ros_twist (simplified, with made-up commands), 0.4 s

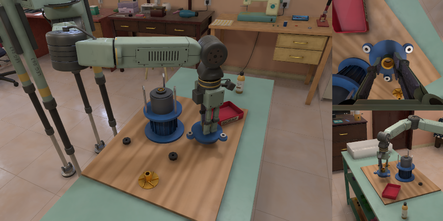R 809 73 106, 0 0 -100, 88 -47 0, 29. Base. Camera 1096 -421 572, -56 59 -58, 76 65 -6

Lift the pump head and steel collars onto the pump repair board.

twist: {linear: {x: -0.002, y: -0.001, z: -0.096}, angular: {x: 0.00, y: 0.00, z: 0.00}}
gripper: {position: 0.000}
cmd_vel: {linear: {x: 0.000, y: 0.000}, angular: {z: 0.000}}
